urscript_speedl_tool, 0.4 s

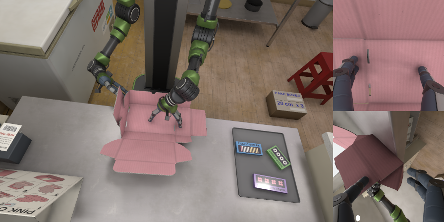R -158 788 560, 78 21 -60, 22 80 56, 84, tips 0 -52 145, 12 49 147, -12 48 147. L 61 826 439, 0 98 -18, -99 2 13, 126, tips 0 75 145, 12 -74 147, -12 -74 146. Base. Camera 1624, 7 85 52, 100 -8 0

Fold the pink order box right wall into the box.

speedl(in_tool([-0.014, -0.050, 0.050, -0.28, -0.15, 0.76]), a=5) # right
rq_move(89) # right
set_thumb([0.000, 0.004, 0.001]) # right
set_index([0.000, 0.000, 0.000]) # right
set_middle([0.000, 0.000, 0.000]) # right
speedl(in_tool([0.000, 0.000, 0.000, 0.00, 0.00, 0.00]), a=5) # left
rq_move(19) # left
set_thumb([0.000, 0.000, 0.000]) # left
set_index([0.000, 0.000, 0.000]) # left
set_middle([0.000, 0.000, 0.000]) # left
set_base([0.000, 0.000, 0.000])
